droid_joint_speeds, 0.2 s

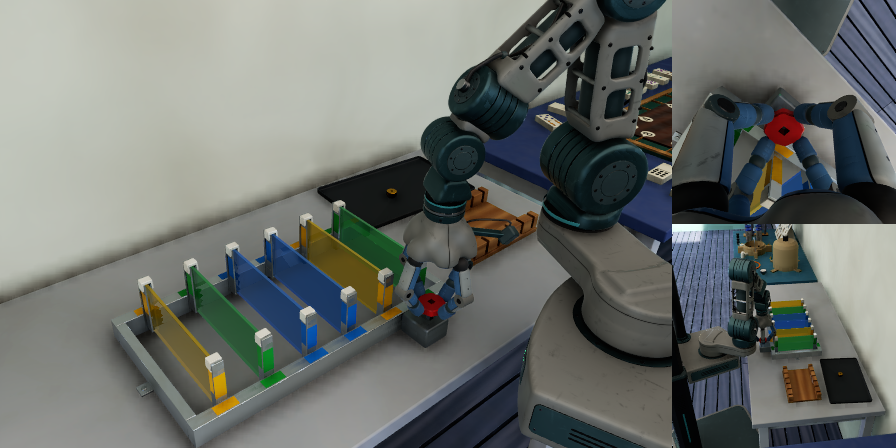R joints 45 -89 0 147 0 34 -23, 339 35 78, 0 0 -100, 40 91 0, 38, tips 0 -28 156, 28 0 157, 0 29 157, -29 0 157. Torso joints 583. Base. Camera 101 764 692, 42 -73 -54, -86 -51 2

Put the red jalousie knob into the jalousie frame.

[0.01, -0.02, 0.08, -0.02, 0.00, -0.06, 0.00, 0.85, 0.000, 0.000, 0.000, 0.000, 0.000, 0.000, 0.000, 0.000, 0.000, 0.000, 0.000, 0.000, -0.009, 0.000, 0.000, 0.00]
